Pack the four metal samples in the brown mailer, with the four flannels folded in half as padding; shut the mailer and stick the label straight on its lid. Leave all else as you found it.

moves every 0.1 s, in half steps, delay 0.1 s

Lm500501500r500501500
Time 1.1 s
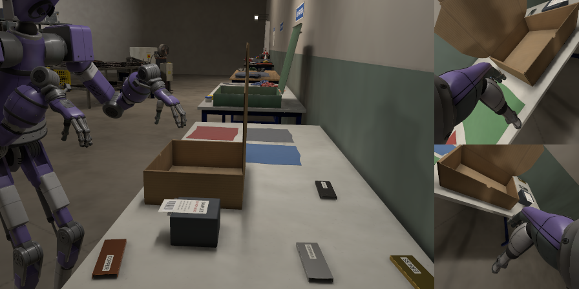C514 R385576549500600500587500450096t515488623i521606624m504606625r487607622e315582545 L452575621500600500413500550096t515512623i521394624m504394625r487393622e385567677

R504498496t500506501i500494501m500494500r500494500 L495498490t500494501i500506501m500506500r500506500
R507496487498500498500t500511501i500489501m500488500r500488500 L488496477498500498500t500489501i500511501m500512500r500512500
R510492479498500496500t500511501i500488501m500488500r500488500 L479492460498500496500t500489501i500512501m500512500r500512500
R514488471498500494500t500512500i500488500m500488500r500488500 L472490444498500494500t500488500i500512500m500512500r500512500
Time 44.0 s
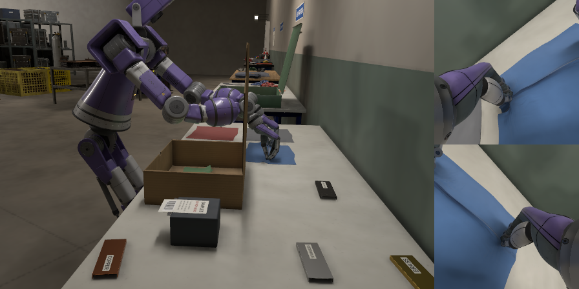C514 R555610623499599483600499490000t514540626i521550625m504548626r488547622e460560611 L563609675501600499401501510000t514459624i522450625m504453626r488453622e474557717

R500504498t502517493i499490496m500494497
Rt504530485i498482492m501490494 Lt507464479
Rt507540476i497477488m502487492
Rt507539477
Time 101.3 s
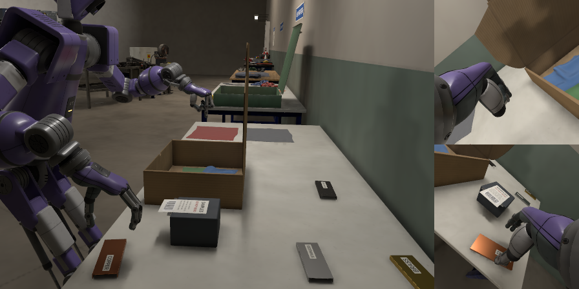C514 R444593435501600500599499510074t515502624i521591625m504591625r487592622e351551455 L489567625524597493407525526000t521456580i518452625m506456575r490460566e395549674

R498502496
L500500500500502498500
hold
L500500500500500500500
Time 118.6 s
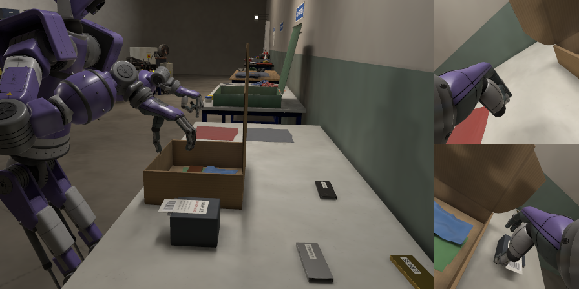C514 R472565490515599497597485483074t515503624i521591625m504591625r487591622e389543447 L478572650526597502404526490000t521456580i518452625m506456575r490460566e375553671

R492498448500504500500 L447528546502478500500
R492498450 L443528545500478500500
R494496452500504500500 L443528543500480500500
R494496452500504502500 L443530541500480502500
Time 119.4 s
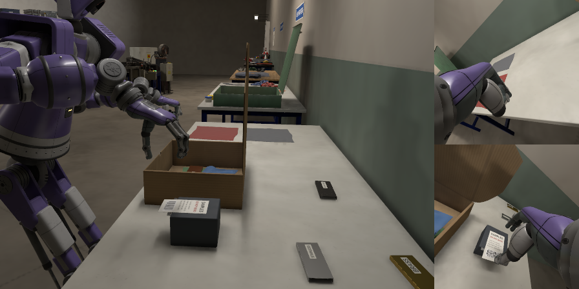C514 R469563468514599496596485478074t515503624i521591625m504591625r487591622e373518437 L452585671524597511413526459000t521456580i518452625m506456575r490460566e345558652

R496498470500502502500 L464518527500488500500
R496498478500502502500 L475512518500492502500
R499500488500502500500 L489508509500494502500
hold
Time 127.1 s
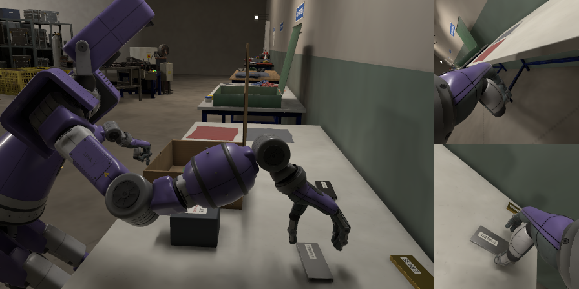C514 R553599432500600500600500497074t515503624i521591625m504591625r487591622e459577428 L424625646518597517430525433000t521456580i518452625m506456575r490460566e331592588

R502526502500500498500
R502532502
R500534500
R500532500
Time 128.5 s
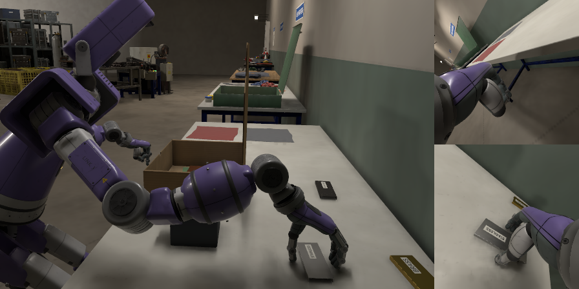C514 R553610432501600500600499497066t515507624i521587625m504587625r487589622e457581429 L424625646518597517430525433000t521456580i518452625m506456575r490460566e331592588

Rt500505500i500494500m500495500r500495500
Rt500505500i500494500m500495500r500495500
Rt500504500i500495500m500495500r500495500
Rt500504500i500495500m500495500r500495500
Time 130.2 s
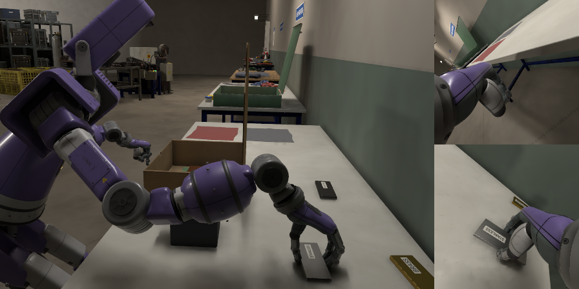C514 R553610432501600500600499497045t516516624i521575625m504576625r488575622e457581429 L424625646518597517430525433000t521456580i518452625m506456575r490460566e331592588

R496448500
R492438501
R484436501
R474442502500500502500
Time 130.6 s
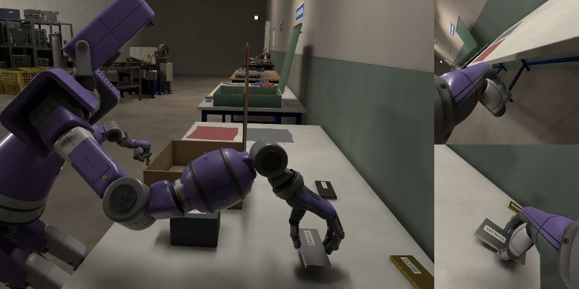C514 R551598432501600500600499497045t516516624i521575625m504576626r488574621e458577427 L424625646518597517430525433000t521456580i518452625m506456575r490460566e331592588

R462448505
R454454508
R448460508
R444464508
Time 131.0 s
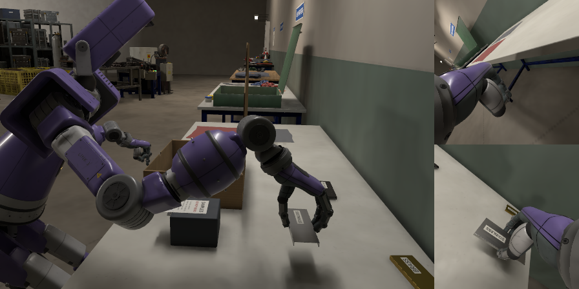C514 R543587434501600500600499497045t516516624i521575625m504576626r488574621e454576422 L424625646518597517430525433000t521456580i518452625m506456575r490460566e331592588

R442466508
R445468510t500521496i499487498m501493498r500499500
R443472512
R439476515
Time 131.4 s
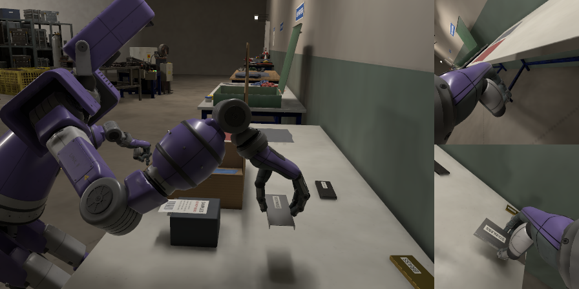C514 R530580436501600500600499497045t516516624i521575625m504576626r488574621e448576417 L424625646518597517430525433000t521456580i518452625m506456575r490460566e331592588

R439480517
R441484519e470494474
R441488521e461478463
R440490523e454466455
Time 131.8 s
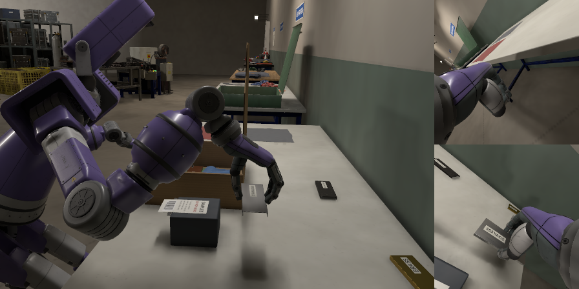C514 R517576440501600500600499497045t515516624i521575626m504576626r488574621e441574411 L424626646518597517430525433000t521456580i518452625m506456575r490460566e331593588

R440492525e455456457
R440494529500498502500e461470469
R449494536e477482482
R455496546e487470483
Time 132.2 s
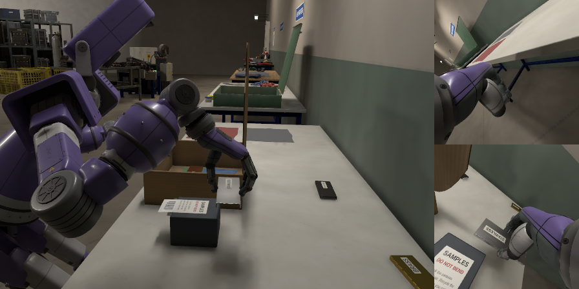C514 R504574446501600499600499498045t515516624i521575626m504576626r488574621e433568405 L424625646518597517430525433000t521456580i518452625m506456575r490460566e331593588

R464496555e501462488
R472496558e516464495
R481498562502502500500e535488511
R487500565e552506526
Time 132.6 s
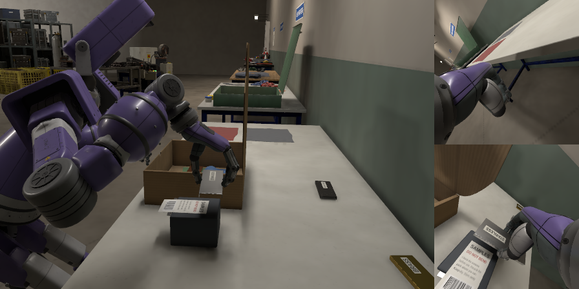C514 R497574456500600499600500498045t515516624i521575626m504576626r488574621e434562403 L424625646518597517430525433000t521456580i518452625m506456575r490460566e331593588

R491498565e559504534
R493498565e559498536
R497498566500502502500e563492539
R497500568e564488543
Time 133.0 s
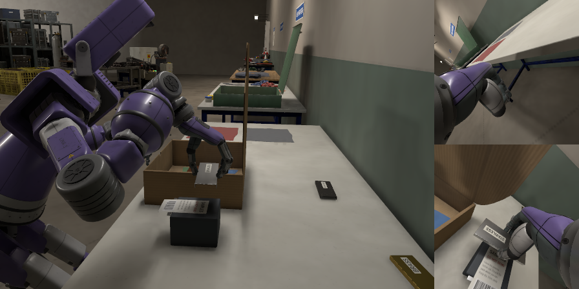C514 R495574472500600500600500496045t515516624i521575626m504576626r488574621e449562412 L424625646518597518430525433000t521456580i518452625m506456575r490460566e331593588

R499500566502502500500e555486542
R497500566e551482542
R497500566e552478548
R499500566500502500500e550474546
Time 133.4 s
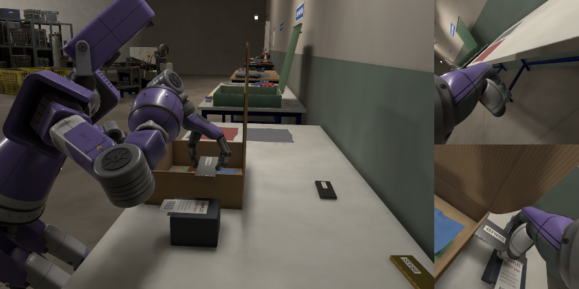C514 R495574485500600500600500495045t515516624i521575626m504576626r488574621e459559419 L424625646518597518430525433000t521456580i518452625m506456575r490460566e331593588

R501502564e546470551
R501502566e542468551
R499504566502502500500e538466551
R501504566e534460552
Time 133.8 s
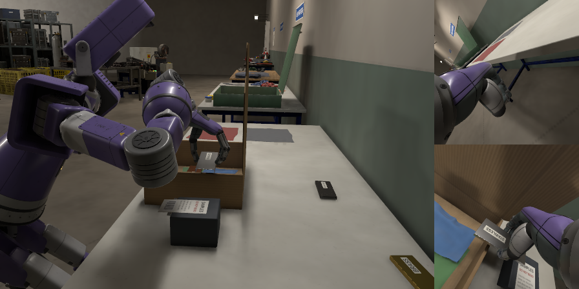C514 R495574499500600500600500494045t515516624i521575626m504576626r488574621e469553430 L424625646518597517430525433000t521456580i518452625m506456575r490460566e331593588

R503508564500502500500e532462554
R505508562e526460554
R505510564e522458554
R507512564502502500500t502521496m500492497r500500501e520460555
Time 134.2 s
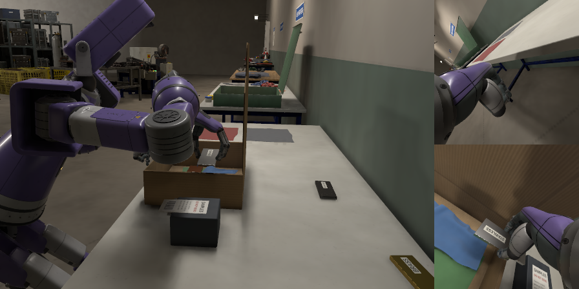C514 R495576515500600500600500492045t515516624i521575626m504576626r488574621e477542445 L424625646518597518430525433000t521456580i518452625m506456575r490460566e331592588

R507520562e517464559
R506526556500502500500e512468555
R505540544m500493498r500498500e510490545
R504554532e508518529
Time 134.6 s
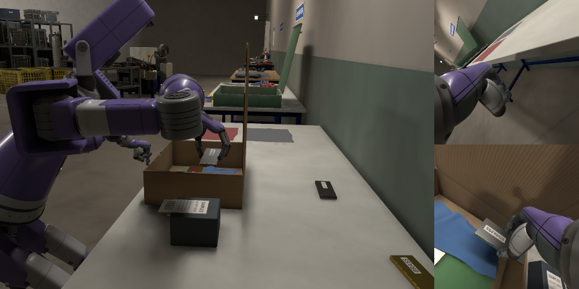C514 R497580527500600499600500490045t516516624i521575626m504575625r488574622e480536454 L424625646518597517430525433000t521456580i518452625m506456575r490460566e331592588

R501562516502500500500e505534516
R500562504e502534504
R500558500
R500552500
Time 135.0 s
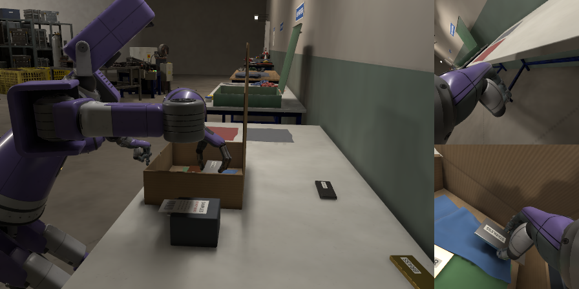C514 R497593531500600500600500490045t516516624i521575626m504575625r487573622e481542458 L424625646518597517430525433000t521456580i518452625m506456575r490460566e331593588

R498540500
R498530498t500522496r500498500
R500514500
hold
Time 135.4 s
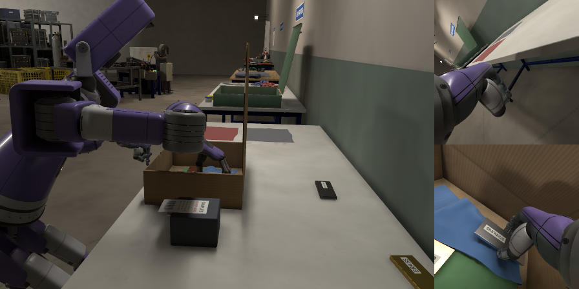C514 R497603531500600500600500490045t516516624i521575626m504575625r487573622e481547459 L424625646518597517430525433000t521456580i518452625m506456575r490460566e331593588

R500500500
hold
hold
R500502500
R500506500
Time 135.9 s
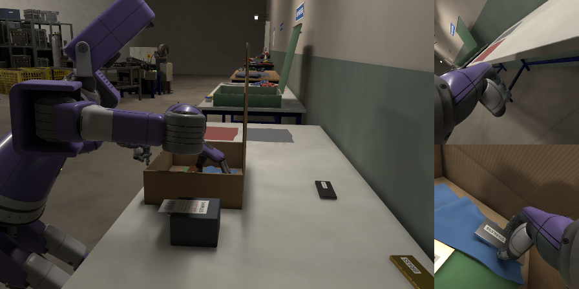C514 R497603531500600500600500490045t516516624i521575626m504575625r487573622e481548458 L424625646518597517430525433000t521456580i518452625m506456575r490460566e331593588

R500508500
R500508500
R500508500500502500500t499522496i500487497
R500508500
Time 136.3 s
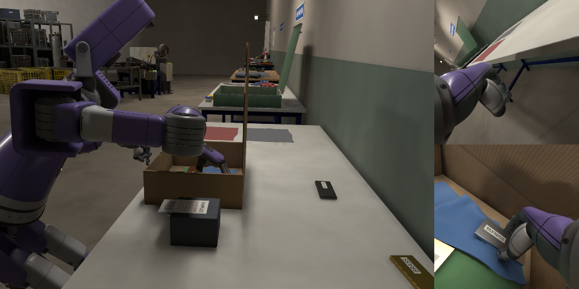C514 R497605531500600500599500490045t516516624i521575626m504575625r487573622e481549459 L424625646518597517430525433000t521456580i518452625m506456575r490460566e331593588

R500508500t501523496r500496499
R500508500
R500500500
hold
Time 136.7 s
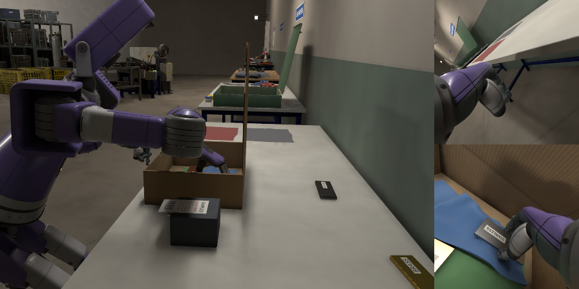C514 R497606531500600500599500489045t516515625i521575625m504575625r487572622e481550459 L424625646518597517430525433000t521456580i518452625m506456575r490460566e331593588

hold
R500500500
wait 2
Ri500487498m500494499
Rt501518497i500491499m500497499r500501500
Rt500505499i500501500m500504500r500508500
Rt499494500i500509500m500509500r500512500
Rt499491500i500510500m500510500r501510501
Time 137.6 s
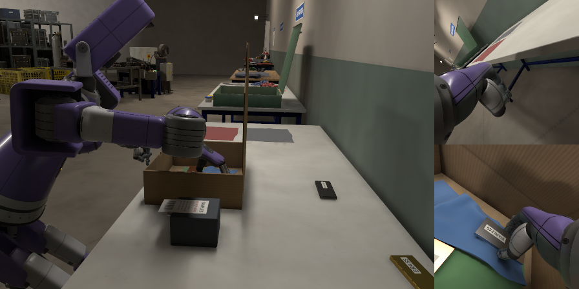C514 R497606531500600500599500489047t516516624i521577626m504578625r487575621e481550459 L424625646518597517430525433000t521456580i518452625m506456575r490460566e331593588

Rt499489500i500510500m500508500r500509500
Rt500494500i500504500m500503500
Rt500498500
Ri500499500
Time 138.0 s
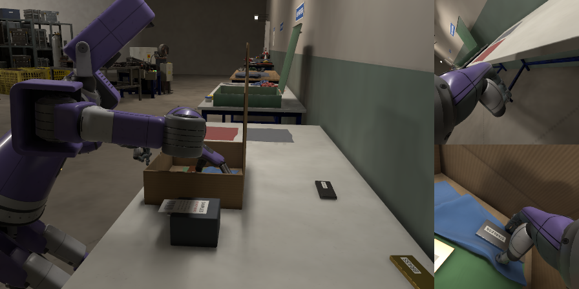C514 R497606531500600500599500489066t515506624i521587626m504587625r487586622e481550459 L424625646518597517430525433000t521456580i518452625m506456575r490460566e331593588

Rt500501500
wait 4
R498482500
R496460500
R496440500
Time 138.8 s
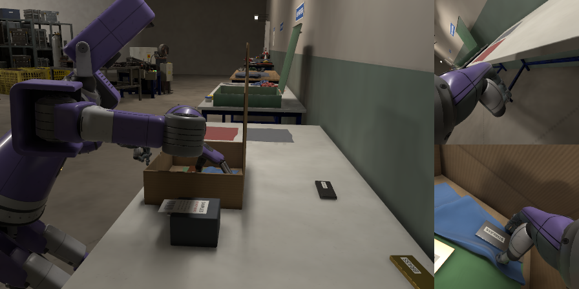C514 R497602531500600500599500489065t515507624i521587626m504586625r487587622e481548459 L424625646518597517430525433000t521456580i518452625m506456575r490460566e331593588

R498426498
R495420492498498500500e498440496
R493424487e493424490
R492434469e488440469
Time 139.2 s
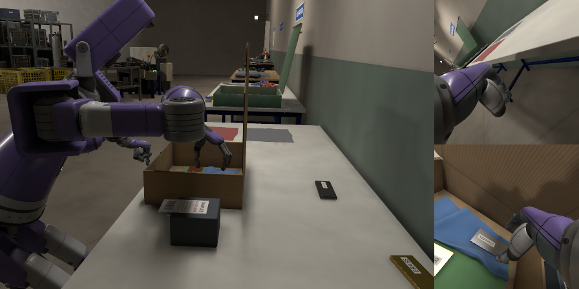C514 R496587530500600500600500490065t515507624i521587626m504586625r487587622e481540458 L424625646518597517430525433000t521456580i518452625m506456575r490460566e331593588

R490444449500500500500
R491464435
R490474425
R488484421
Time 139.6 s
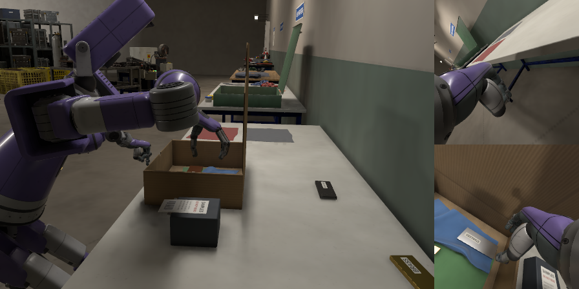C514 R494577518501600500600499490064t515507624i521587626m504586625r487587622e478531448 L424625646518597517430525433000t521456580i518452625m506456575r490460566e331593588

R490486421e458494421
R494490420498502500500
R496492422
R498494422500502500500
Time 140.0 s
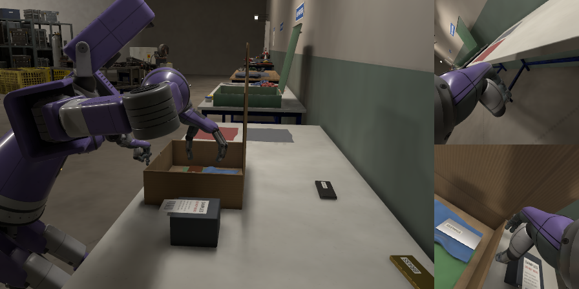C514 R492574501501600499599499489064t515507624i521587626m504586625r487587622e469531430 L424625646518597517430525433000t521456580i518452625m506456575r490460566e331593588

R500496418500504500500
R502498420
R504500419500504502500
R504500421500504502500
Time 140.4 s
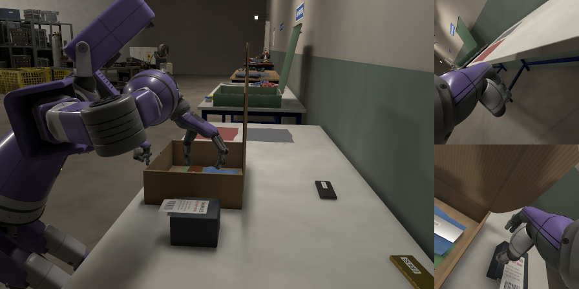C514 R492573483501600500599499487064t515507624i521587626m504586625r487587622e455535414 L424625646518597517430525433000t521456580i518452625m506456575r490460566e331593588

R504500421498504500500
R504502417498504500500
R506502419500504500500
R508502419500506500500
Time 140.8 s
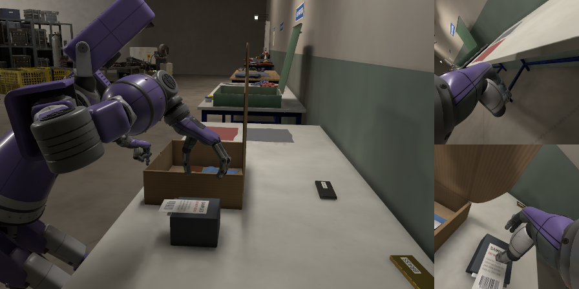C514 R493574463500600500599500484064t515507624i521587626m504586625r487587622e434540401 L424625646518597517430525433000t521456580i518452625m506456575r490460566e331593588

R512502419
R516504423500504500500
R522506426500506498500
R530508427
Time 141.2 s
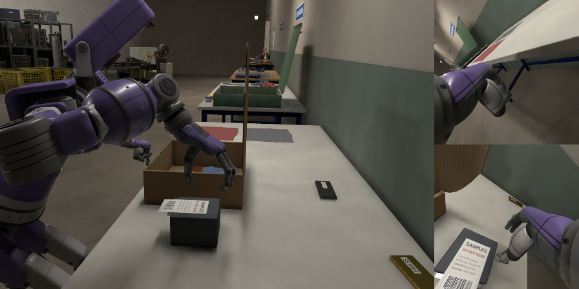C514 R496574448500600500598500481064t515507624i521587626m504586625r487587622e423541397 L424625646518597517430525433000t521456580i518452625m506456575r490460566e331593588

R539508429500504500500
R547512436500504500500
R554514446498504500500
R562516449498506500500
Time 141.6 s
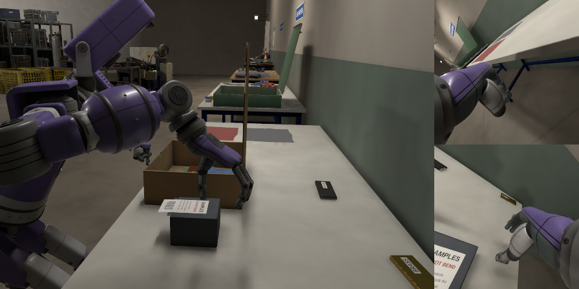C514 R505577433500600500598500478064t515507624i521587626m504586625r487587622e419542396 L424625646518597517430525433000t521456580i518452625m506456575r490460566e331593588

R565516457
R565518459500504498500
R565518459500504498500
R561518463500504498500
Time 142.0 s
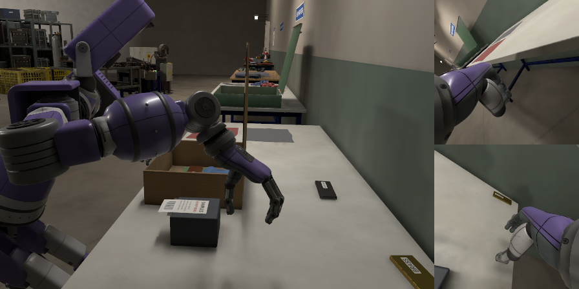C514 R521581422500600500597500475064t515507624i521587626m504586625r487587622e428542399 L424625646518597517430525433000t521456580i518452625m506456575r490460566e331593588

R554514468
R544510474500502498500
R529508484e521494506
R515504491
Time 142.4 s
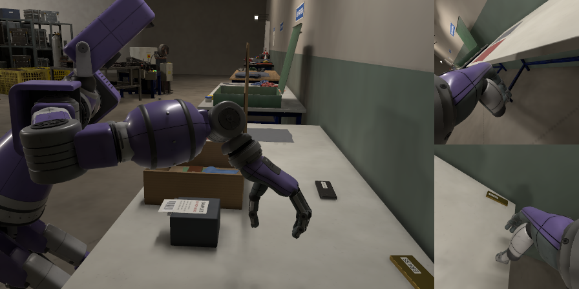C514 R530583416500600500596500473064t515507624i521587626m504586625r487587622e434542401 L424625646518597517430525433000t521456580i518452625m506456575r490460566e331593588

hold
hold
hold
hold
B501497502
